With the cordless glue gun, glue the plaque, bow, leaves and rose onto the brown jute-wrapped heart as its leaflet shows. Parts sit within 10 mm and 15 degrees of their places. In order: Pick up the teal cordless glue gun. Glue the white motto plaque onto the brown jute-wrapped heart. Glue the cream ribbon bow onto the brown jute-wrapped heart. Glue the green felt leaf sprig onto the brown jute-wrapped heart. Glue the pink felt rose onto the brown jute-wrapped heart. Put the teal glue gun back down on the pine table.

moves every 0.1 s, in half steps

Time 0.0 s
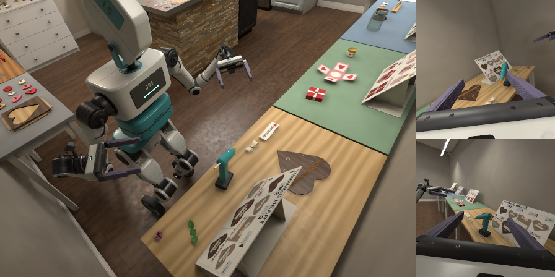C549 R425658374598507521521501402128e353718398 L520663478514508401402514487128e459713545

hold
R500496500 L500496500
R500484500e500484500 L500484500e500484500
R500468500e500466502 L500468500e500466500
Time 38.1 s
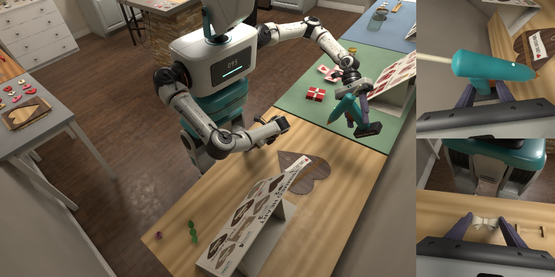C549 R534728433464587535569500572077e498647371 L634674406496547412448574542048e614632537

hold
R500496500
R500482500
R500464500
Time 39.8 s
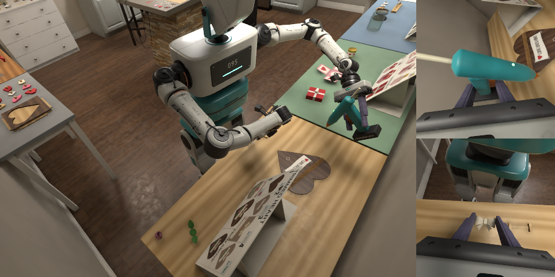C549 R535713433467587537575500566059e496640366 L632675403495547412448574542048e615634534

R511498495502544500500 L461526438
R513498494500550500500 L456532430
R515498492500554500500 L454534427
R515498492500556500500 L454532427
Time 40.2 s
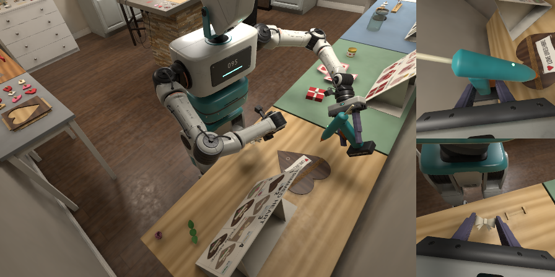C549 R538713432483586547594500534059e487640360 L623683387495547412448574542048e618642521

R515498490500556500500 L454532427
R515498490500556500500 L456534426
R517500490500558500500 L456536430
R517500490500558500500 L466536445
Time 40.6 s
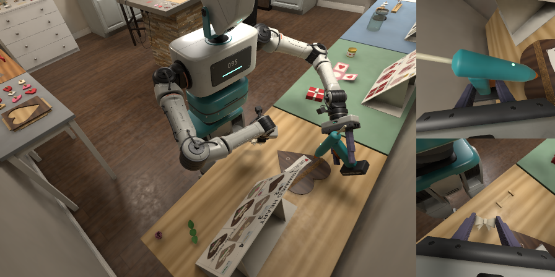C549 R542712429505587550600500490059e477639356 L613691371495547412448574542048e617652505

R515498488500556500500 L476538460
R517496486500556500500 L485542475
R517498486500556500500 L490544485
R515498486500556500500 L495538494
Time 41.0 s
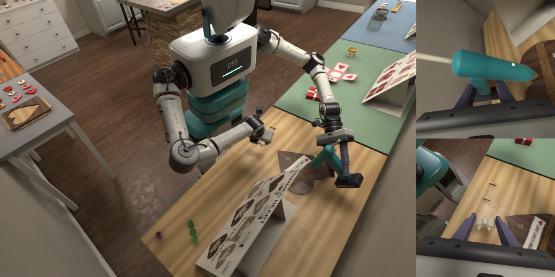C549 R545712426525587543586500449059e469639353 L609700364496547412448574542048e614659498

R514498484500558500500 L498532500500500502490
R514498484500558500500 L500518500500500502490
R514498482500558500500 L500506500500500500490
R512500481500556500500
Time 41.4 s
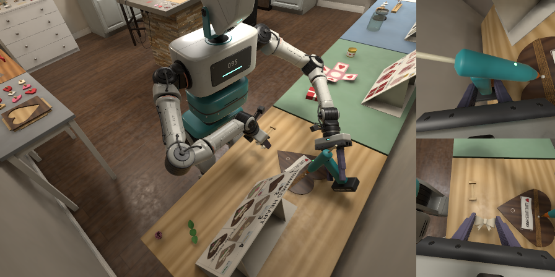C549 R548712423541587528556500417059e466643353 L608705364495547412448574542040e613660498

R512500483500556500500 L500496502500500500490
R512498483500558500500e514534515 L505498506500500500490
R510498481500558500500e522532518 L511498509500500498490
R510498481500556500500e524536521 L515498508
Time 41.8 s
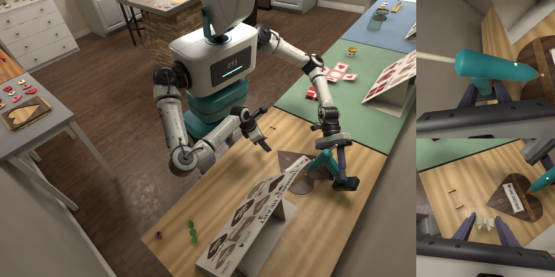C549 R551711418549587508516500401059e468650357 L610705365495547412448574542040e613660499

R508498483500556500500e531536527 L513496509
R506498483500550500500e533530527 L511498509
R504500485500542500500e531526525 L511500509
R503500490498532500500e526520521
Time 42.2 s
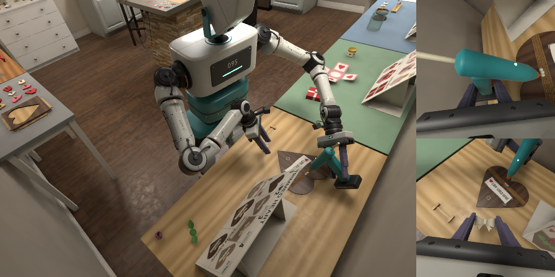C549 R552711415549587490478501402059e474657362 L612705367495547412448574542040e614658500

R503498494498524500500e522512516 L502496502500500500510
R502500496 L500498500500500500509
hold
R500500500500500500500
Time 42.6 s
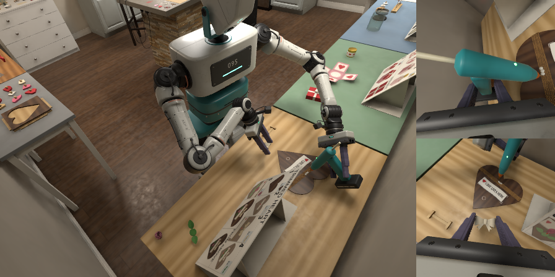C549 R553711414547587484468500405059e477659364 L613705367495547412448574543050e614657500

hold
L498498502500500500497
hold
hold
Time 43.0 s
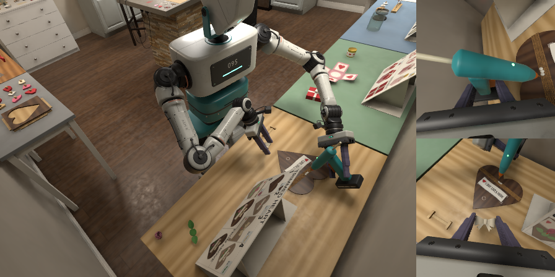C549 R553711414547587484468500405059e477659364 L612705367495547412448574543048e614657500

hold
hold
L500474502
L502450502
R498500500 L505440506502506496500
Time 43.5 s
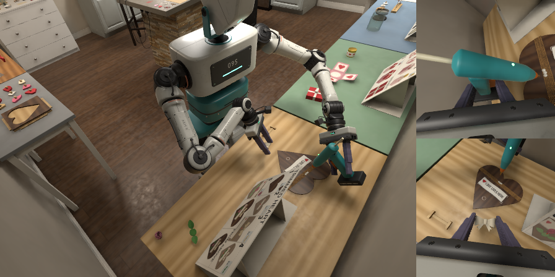C549 R553711414547587484468500405059e477659364 L613698367495547412448574543048e615656501

L505446511503512492500
L508452515505516487500
R504500498500502500500 L510460517506518483500
R521502486500510500500 L510464519506520481500
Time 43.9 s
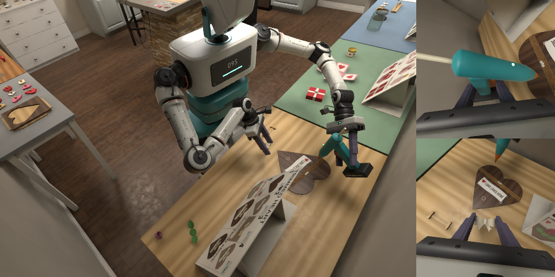C549 R554711413547587483466500406059e477659364 L615688371489552415463577552048e619647503

R539504474500518500500 L510466519506522481500
R562506459500526500500 L514466521504522481500
R580506445500534500500 L512466521502522480500
R594508437500540500500 L512466521502522480500
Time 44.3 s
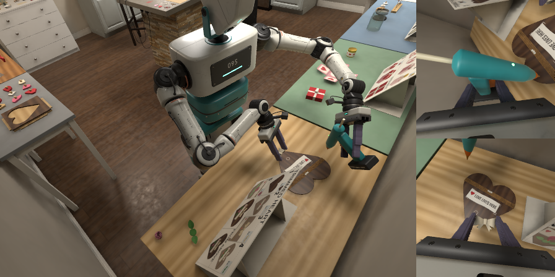C549 R569713403541587473446500416059e485659368 L617681375483557419484579559048e620642505

R599508433498542498500 L512464519500520482500
R599508433498542498500 L512468519498520482500
R594510437500538498500e571472544 L510470517498518482500
R573522452500530498500e558468538 L509476513498514486500
